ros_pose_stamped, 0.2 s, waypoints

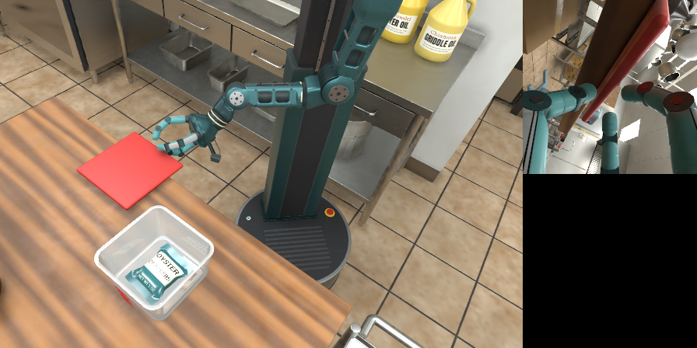R 126 -503 15, 36 -93 -11, 4 -10 99, 31, tips 0 -26 151, 20 12 151, -20 12 151. Camera 858 -410 752, -63 16 -76, 14 99 10
pose: {position: {x: 0.1265, y: -0.5029, z: 0.0153}, orientation: {x: 0.732, y: 0.134, z: 0.123, w: 0.657}}
gripper: {position: 0.0315}
thumb: {thumb_x: 0.0000, thumb_y: -0.0258, thumb_z: 0.1512}
index: {index_x: 0.0201, index_y: 0.0116, index_z: 0.1507}
middle: {middle_x: -0.0200, middle_y: 0.0116, middle_z: 0.1507}

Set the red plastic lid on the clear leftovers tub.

pose: {position: {x: 0.1393, y: -0.5131, z: 0.0113}, orientation: {x: 0.703, y: 0.131, z: 0.127, w: 0.688}}
gripper: {position: 0.0399}
thumb: {thumb_x: 0.0000, thumb_y: -0.0286, thumb_z: 0.1526}
index: {index_x: 0.0247, index_y: 0.0138, index_z: 0.1527}
middle: {middle_x: -0.0247, middle_y: 0.0138, middle_z: 0.1527}
